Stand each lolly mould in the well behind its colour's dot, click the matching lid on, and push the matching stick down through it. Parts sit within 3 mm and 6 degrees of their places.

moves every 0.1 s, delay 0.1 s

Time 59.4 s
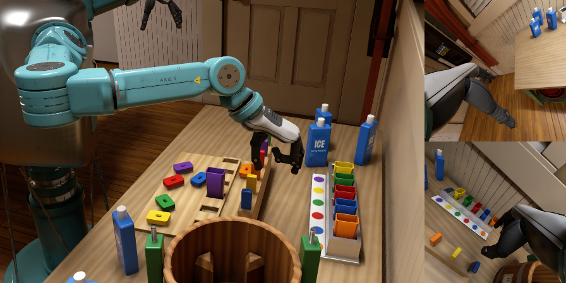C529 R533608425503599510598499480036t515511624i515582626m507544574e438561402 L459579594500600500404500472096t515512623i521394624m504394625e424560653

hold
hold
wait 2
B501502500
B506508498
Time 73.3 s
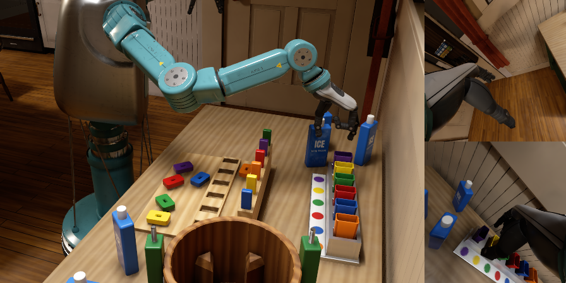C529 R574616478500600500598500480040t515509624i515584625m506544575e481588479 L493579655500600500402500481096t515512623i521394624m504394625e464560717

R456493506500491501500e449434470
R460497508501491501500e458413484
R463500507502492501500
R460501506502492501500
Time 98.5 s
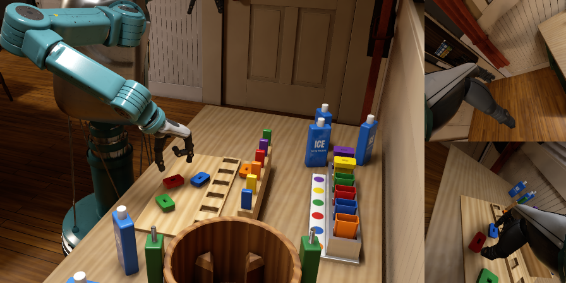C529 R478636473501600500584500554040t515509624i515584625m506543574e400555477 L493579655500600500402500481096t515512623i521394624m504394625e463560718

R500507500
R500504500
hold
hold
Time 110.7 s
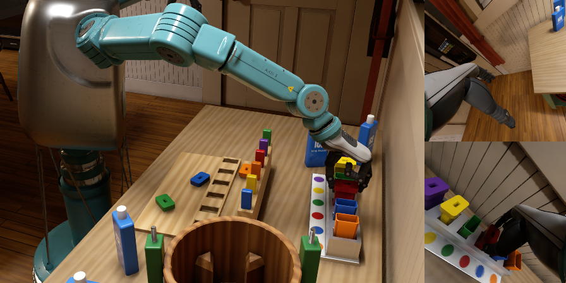C529 R575629440501600499597499476027t516517624i516575625m506545563e486550447 L474579620500600500405500470096t515512623i521394624m504394625e438560678

R499500500t500506499i500494499
Rt500499500i500501500
R500499500t500498500
R500489500t500498500i500501500
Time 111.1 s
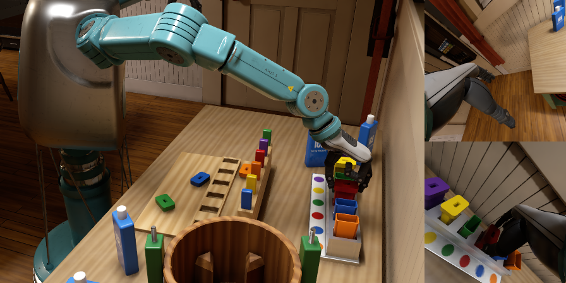C529 R575629440500600499597499476030t515516624i515577625m506545563e486549446 L475579620500600500405500470096t515512623i521394624m504394625e439560678

R499478501500499500500t500498500i500501500
R493471506500495500500t500495500i500505500m500500502e488487493
R488469511499490501500t500494500i500507500m500499506
R483473516499486501500t500496500m500498507
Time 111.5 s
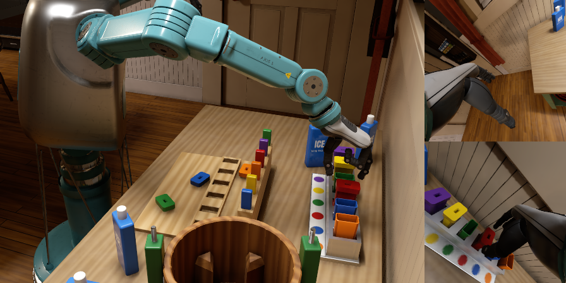C529 R573620441501600499598499481035t515512624i515580625m506544564e483546445 L475579619500600500405500470096t515512623i521394624m504394625e439560678

R480479518499483500500i500503500m500499507
R480485519499482500500m500500505
R480488519499483501500m500501504
R480492518499483501500
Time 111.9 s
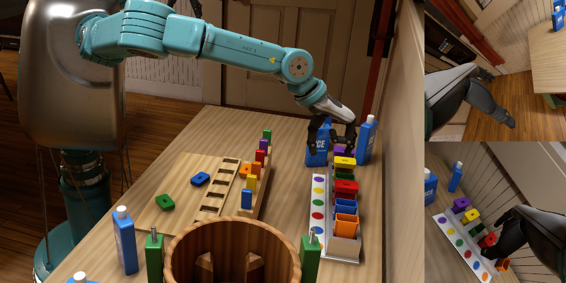C529 R565611449501600497600499505039t515509624i515584625m506543572e472545438 L474579619500600500405500470096t515512623i521394624m504394625e439560678

R479494518499483500500
R479496519499483500500
R480496519499483501500
R480498519499482501500e490506494
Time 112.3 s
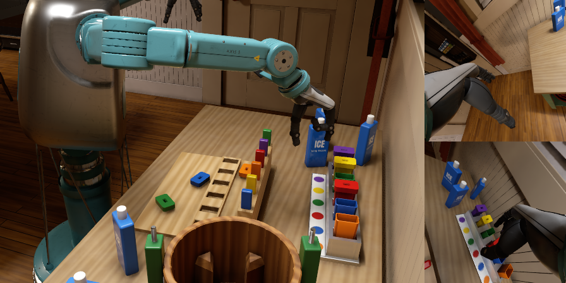C529 R556608457502600496595499530040t516509624i515584625m506544574e465549432 L474579619500600500405500470096t515512623i521394624m504394625e439560678

R479500519499482500500e489502495
R479501519500483500500
R480501518500483500500
R480502518499483500500
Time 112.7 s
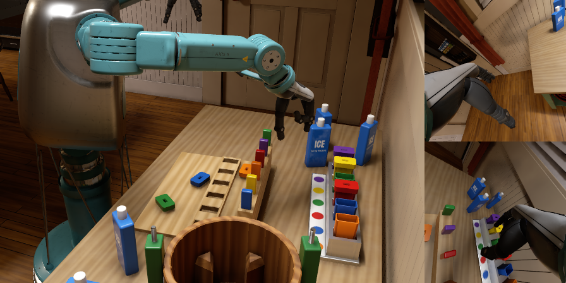C529 R548608465504600495584499554040t516509624i515584625m506544574e460551430 L474579619500600500405500470096t515512623i521394624m504394625e438560678

R479503518499483500500
R479505519499483500500
R480506519500483500500
R480507518500483499500
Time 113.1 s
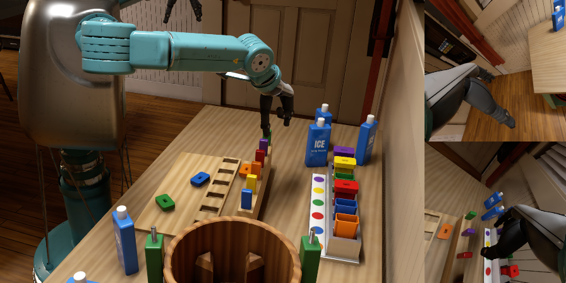C529 R539610473506600494568500574040t516509624i515584625m506544574e457550429 L474579620500600500405500470096t515512623i521394624m504394625e438560678

R480508518499483499500
R480511518499483500500
R480517518500483500500
R483529516500485499500
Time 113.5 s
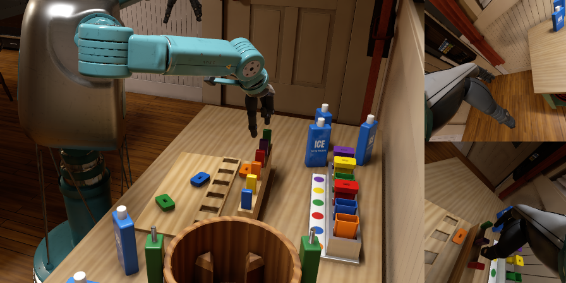C529 R530614481509600495547500588040t516509624i515584625m506544574e455551428 L474579620500600500405500470096t515512623i521394624m504394625e438560678

R486540513500488500500
R491545508500493500500
R496543503500497500500
R499533501
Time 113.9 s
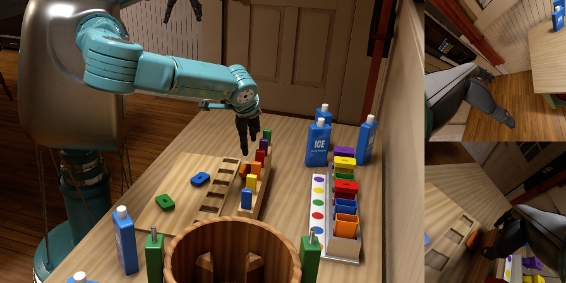C529 R525631486510599497533500594040t516509624i515584625m506544574e458557428 L475579619500600500405500470096t515512623i521394624m504394625e438560678

R500521500
R500511500
R500505500
hold
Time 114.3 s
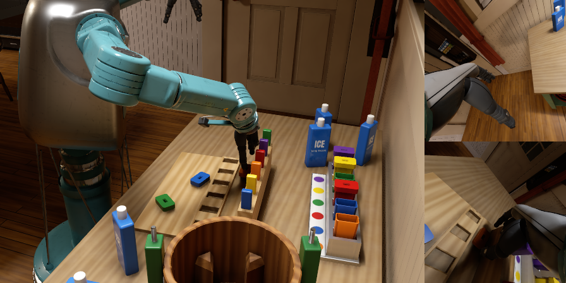C529 R525639486510599497533500594040t516509624i515584625m506544574e460562428 L475579619500600500405500470096t515512623i521394624m504394625e438560678

hold
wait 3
R500511503
R499521505500501500500
R499524504
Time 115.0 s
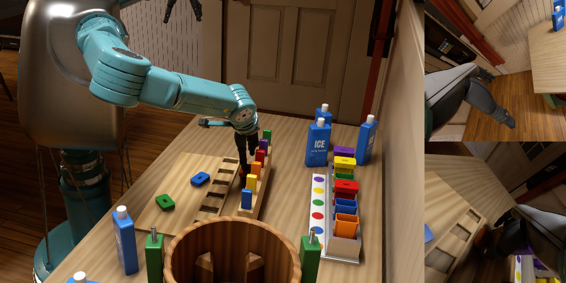C529 R525641486510599497533500594040t515509624i515584625m506544574e461564428 L474579620500600500405500470096t515512623i521394624m504394625e438560678

R499519501
R500511500
hold
hold
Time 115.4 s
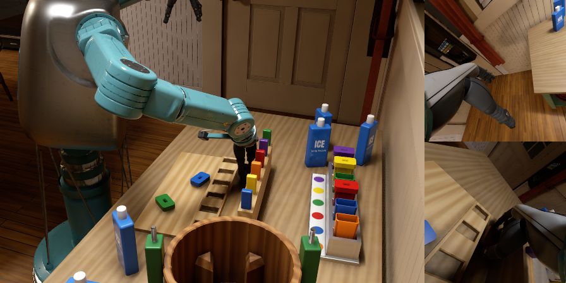C529 R525649487510599497534500594040t515509624i515584625m506544574e462569429 L475579619500600500405500470096t515512623i521394624m504394625e438560678

hold
Rt500505500i500495500
hold
Ri500495500
Rt500504500i500495500
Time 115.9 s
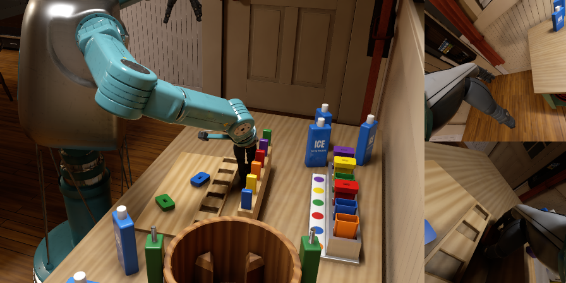C529 R525649487510599497534500594034t516513624i515580625m506544574e462569429 L475579619500600500405500470096t515512623i521394624m504394625e438560678

Ri500495500
Rt500503500i500495500
Ri500497500
Rt501512498i501489498m500500498
Rt501521496i502480496m500500497
Rt501524495i502478494m500500497
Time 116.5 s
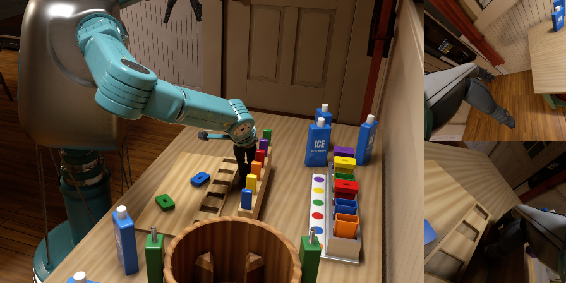C529 R525649487510599497534500594029t515516624i515576625m506544574e462569429 L475579619500600500405500470096t515512623i521394624m504394625e438560678

R500493500t501524495i502476494m500500497
R500481500i503476494m500500497
R500466500t502524495m500500497
R500454500t502525495m500500497
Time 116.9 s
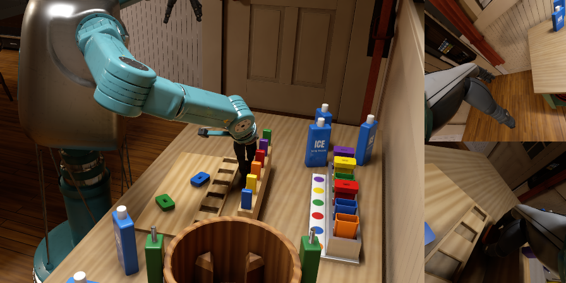C529 R525645487510599497534500594027t515517624i514575625m506544570e462566428 L475579619500600500405500470096t515512623i521394624m504394625e438560678

R501447498500502500500
R503445494500504500500m500500497
R508450486500508500500
R514459476500513500500m500500497
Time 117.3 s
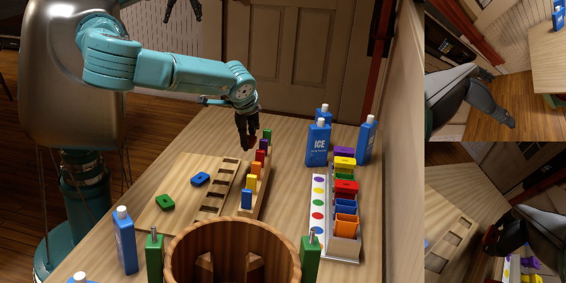C529 R525624486510599496537500593027t515517624i516575625m506544566e457555428 L475579620500600500405500470096t515512623i521394624m504394625e438560678

R519470469501517501500
R520480467501519501500
R521487467500519500500m500501499
R521490467499519500500e499489503
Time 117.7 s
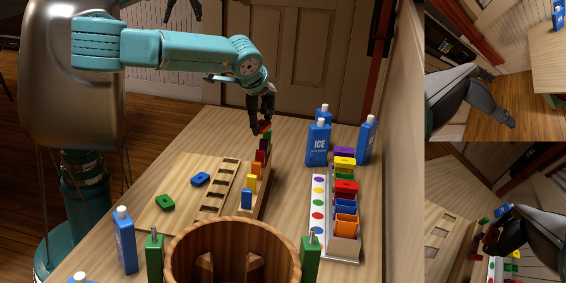C529 R532610474508600495557500582027t515517624i516575625m506544564e452548428 L475579619500600500405500470096t515512623i521394624m504394625e438560678

R521492467500519500500e501488504
R521493467500519499500e503492503
R520495468499519499500
R520496467499519500500
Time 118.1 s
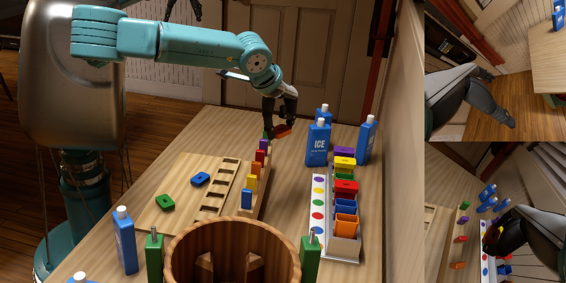C529 R541606460506600493578500563028t515517624i516575625m506545563e453545429 L475579620500600500405500470096t515512623i521394624m504394625e438560678

R521497467500519500500
R521498467500519500500
R521498468499519499500
R521499468499519499500e514497506
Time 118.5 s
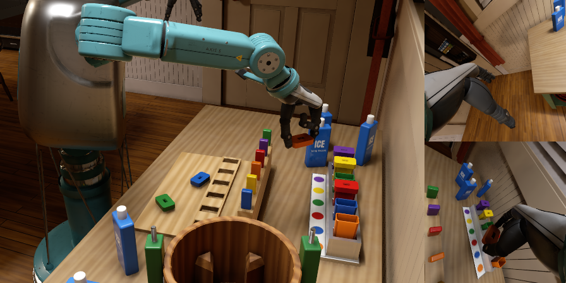C529 R550605445503600491592500538028t515517624i516575625m506545563e457545430 L475579619500600500405500470096t515512623i521394624m504394625e438560678

R521502468500519500500e517497508
R521504467500519500500e520501508
R521506467499519499500
R521509468499519499500
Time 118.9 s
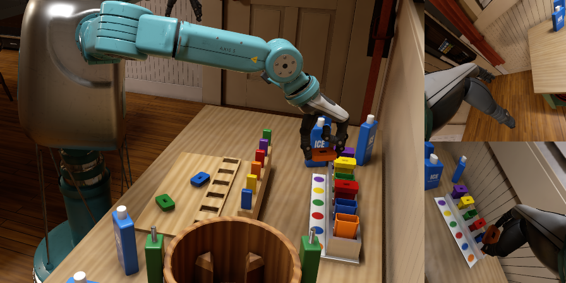C529 R559605431501600491599500511028t515517624i516575625m506545563e464545433 L475579620500600500405500470096t515512623i521394624m504394625e438560678

R521516469499519500500
R520524471500517500500
R515526478500513499500
R508523487499507499500
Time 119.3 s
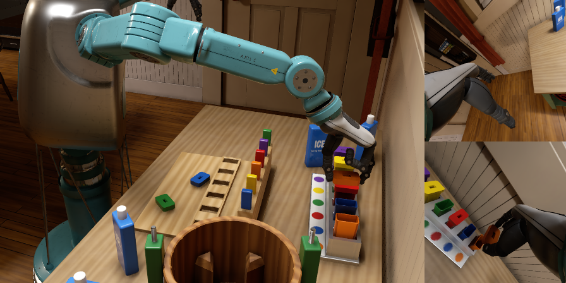C529 R568612418498600491599501483028t515517624i516575625m506545563e476548439 L475579620500600500405500470096t515512623i521394624m504394625e438560678

R504515495
R501509499
R500504500
R500502500500501500500
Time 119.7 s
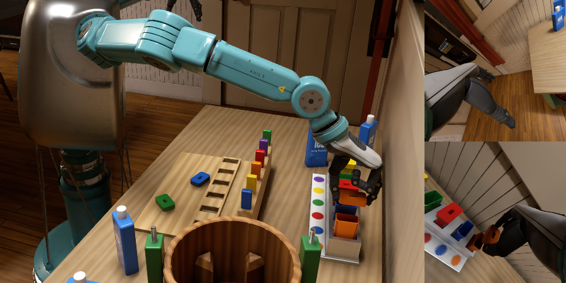C529 R570619415498599490597500477028t515517624i516575625m506545563e480551441 L475579619500600500405500470096t515512623i521394624m504394625e438560678

hold
R500500500500500500500
hold
hold
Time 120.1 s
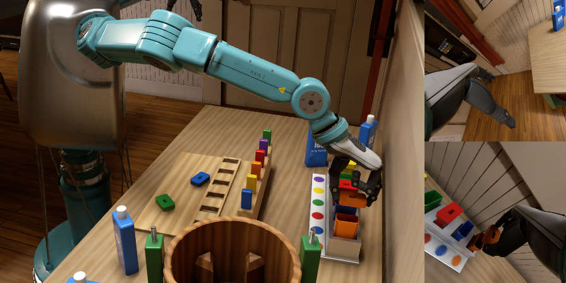C529 R570619415498599490597500477028t515517624i516575625m506545563e480551441 L475579620500600500405500470096t515512623i521394624m504394625e438560678

hold
R499510500500499500500
R498520499
R499522499500499499500
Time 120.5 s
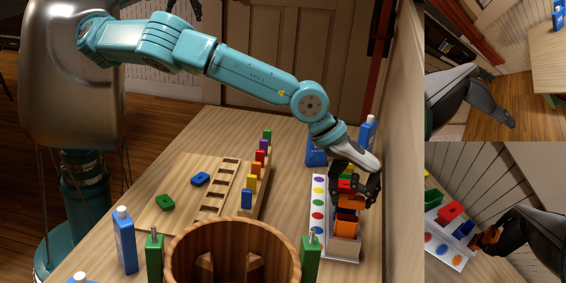C529 R569622415498599490597500478028t515517624i516575625m506545563e480552441 L474579620500600500405500470096t515512623i521394624m504394625e438560678

R500516499
R499512500
R500509500
R500509500
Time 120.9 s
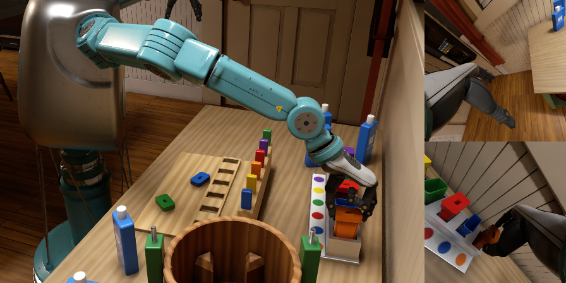C529 R569629414499599490598499478028t515517624i516575625m506545563e481555440 L475579619500600500405500470096t515512623i521394624m504394625e438560678

R500511500
hold
Rt504525495
hold
R499509499
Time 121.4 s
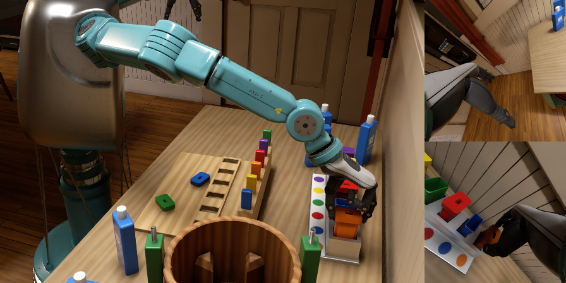C529 R570630415499599490598498478028t514516624i515574625m506545563e482556441 L474579620500600500405500470096t515512623i521394624m504394625e438560678

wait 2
R499502499
R500494499
R500488499
R500484500500500500500
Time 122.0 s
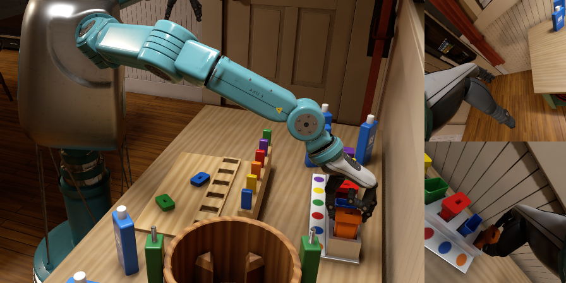C529 R570629414499599490598499478028t516517624i516574625m506545563e481555441 L475579619500600500405500470096t515512623i521394624m504394625e438560678

R500489500
R500496500
hold
hold
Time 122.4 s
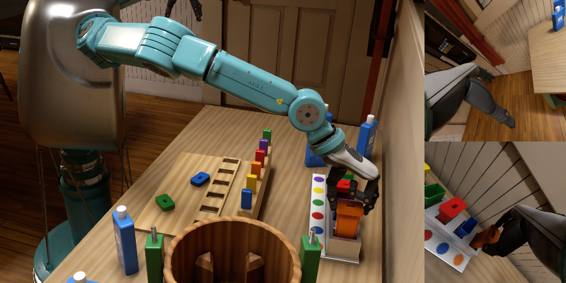C529 R569625414498599490598499478028t516517624i516574625m506545563e480554440 L475579619500600500405500470096t515512623i521394624m504394625e438560678

R500507500
R500514500
R500514500
R500510500
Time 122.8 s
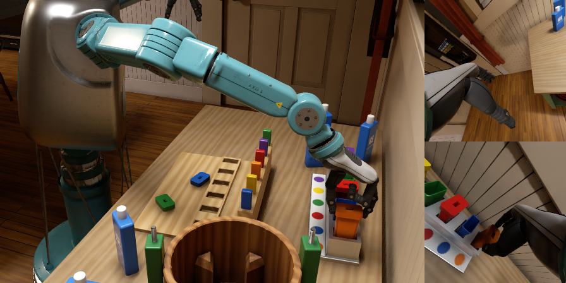C529 R569627414498599490598499478028t516517624i516574625m506545563e481555440 L475579619500600500405500470096t515512623i521394624m504394625e438560678

R500505500
hold
hold
R500502500t501519496i501483496
R500500500t500506499i500494499
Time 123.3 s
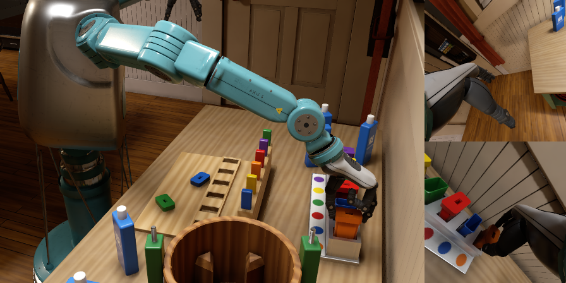C529 R569629414499600490598499478028t516517624i515575625m506545563e481556441 L474579620500600500405500470096t515512623i521394624m504394625e438560678

Rt500499500i500501500
R499499500t500499500i501501500
R499489500t501498500i501502500e498491501
R499478501500499500500t500498500i500502500e494489498
R492469507500496500500t500495500i500505500m500500502
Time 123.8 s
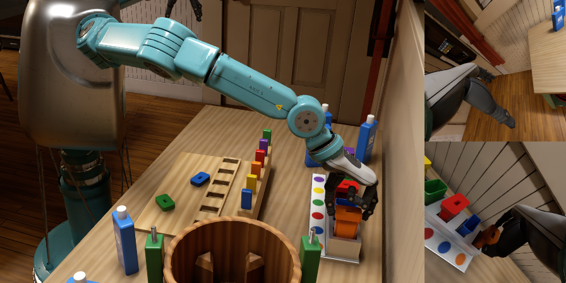C529 R569626414499599490598499478032t516514624i516577625m506545563e481554441 L475579619500600500405500470096t515512623i521394624m504394625e439560678

R483468513501493500500t499495500i499506500m500499506
R478474518501491500500i500505500e468487484
R475483521501489501500i500503500m500500506e471484489
R473488523501488501500m500500506e473478494
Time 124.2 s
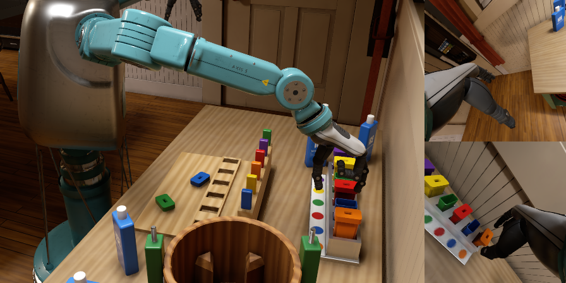C529 R562614420500600491599499489039t516509624i515583625m506544568e470549435 L474579619500600500405500470096t515512623i521394624m504394625e438560678

R468491525501486501500e471478495
R463495528502484501500e468482495
R461500531502483501500
R461503532502483501500m500500501
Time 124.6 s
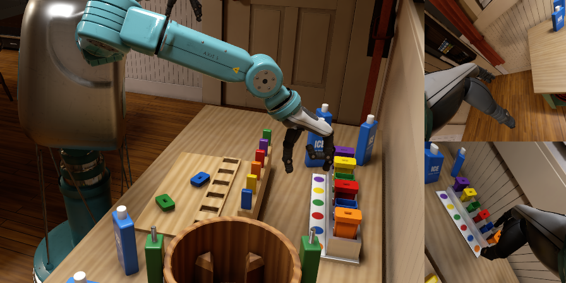C529 R548611432502600492599499511040t515509624i515584625m506544573e458540433 L474579620500600500405500470096t515512623i521394624m504394625e438560678

R461505531502483501500
R461507531502483501500
R461509532502483502500
R462510532502483502500
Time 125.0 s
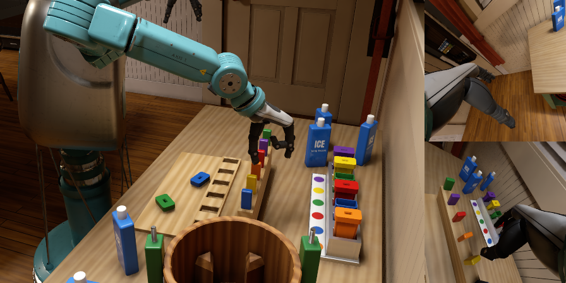C529 R532613445503600495594499535040t515509624i515584625m506544574e444537431 L474579619500600500405500470096t515512623i521394624m504394625e439560678

R462512531502483502500
R461514531501483502500
R461516531501483502500e484502499
R462517531501483501500e486504499
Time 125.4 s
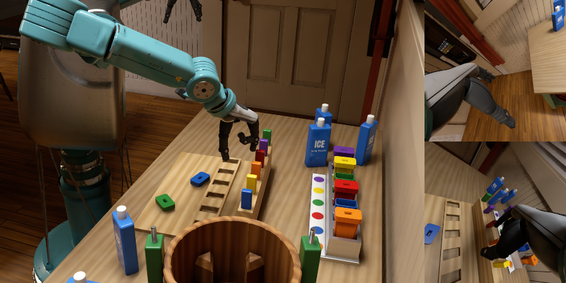C529 R515619459502600497582500557040t515509624i515584625m506544574e435538429 L475579619500600500405500470096t515512623i521394624m504394625e439560678

R462520531502483501500e490506498
R464524531502483502500
R469529526501486502500
R476532520501489501500
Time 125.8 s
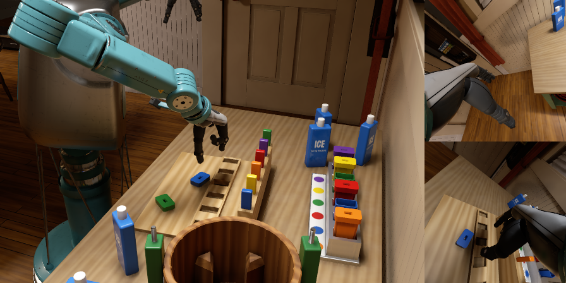C529 R499628472501600500565500576040t515509624i515584625m506544574e430540429 L474579619500600500405500470096t515512623i521394624m504394625e438560678

R486527512501493501500
R494519505
R498512501
R500506500
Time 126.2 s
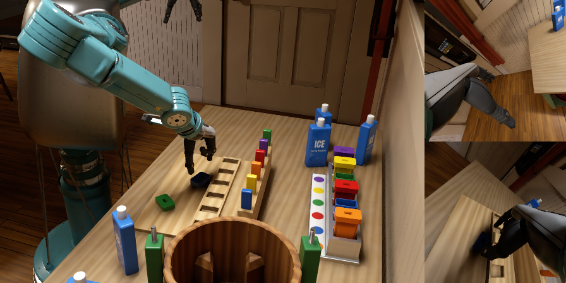C529 R494638477500600501559499581040t515509624i515584625m506544574e435544427 L475579619500600500405500470096t515512623i521394624m504394625e438560678

hold
hold
R500500500
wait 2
R500511499
R500522498499501500500
